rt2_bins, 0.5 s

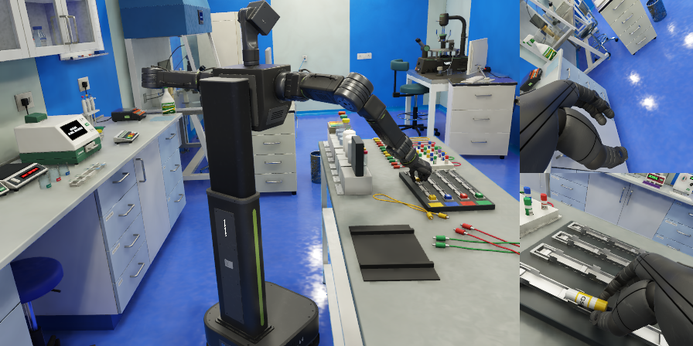R 282 -584 40, 33 27 -91, 64 -77 0, 6, tips 13 26 104, 13 52 105, 5 37 55, -9 35 49, -18 35 44. L 280 532 205, 0 1 -100, -67 -74 0, 36, tips 13 -15 105, 20 -64 105, 6 -64 105, -8 -34 55, -18 -33 50. Base. Camera -1220 -1184 614, 69 64 -32, 66 -75 -6

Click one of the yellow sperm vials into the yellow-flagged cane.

0 129 129 131 128 128 128 224 128 127 128 127 130 128 128 128 133 128 126 131 127 128 130 128 128 128 128 128 128 141 128 128 128 128 128 128 128 128 128 128 128 128 128 128 128 128 128 128
